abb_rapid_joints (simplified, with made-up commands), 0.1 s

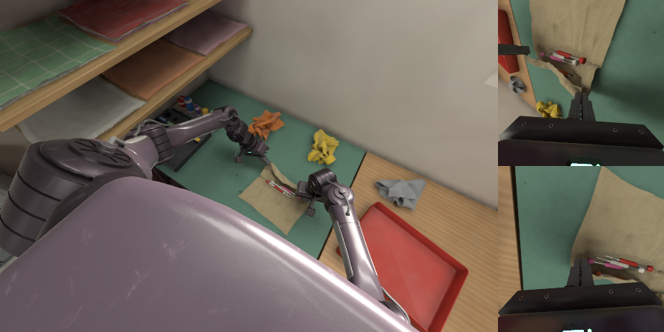R joints 19 -3 -35 64 -25 -73 39, 482 20 51, 10 4 -99, -33 94 0, 2. L joints 31 39 -44 56 -57 2 82, 530 239 66, 20 -56 -80, 0 82 -57, 2. Torso joints 915. Base. Head 35 59. Camera 112 41 809, 41 29 -86, 57 -82 0
T_ROB_R: MoveAbsJ [18.6,-2.6,-34.6,64.5,-25.3,-73.4,39.5], v10, fine, tool0;
T_ROB_R: g_MoveTo 1.5;
T_ROB_L: MoveAbsJ [31.1,38.9,-43.6,55.9,-57.2,2.3,82.0], v10, fine, tool0;
T_ROB_L: g_MoveTo 1.7;
Set_torso [914.8];
Set_base [0.0,0.0,0.0];
Set_head [34.8,59.4];

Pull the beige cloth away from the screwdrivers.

T_ROB_R: MoveAbsJ [18.3,-1.5,-34.0,66.8,-25.1,-73.2,39.8], v100, fine, tool0;
T_ROB_R: g_MoveTo 3.2;
T_ROB_L: g_MoveTo 3.8;
Set_base [0.0,0.3,0.0];
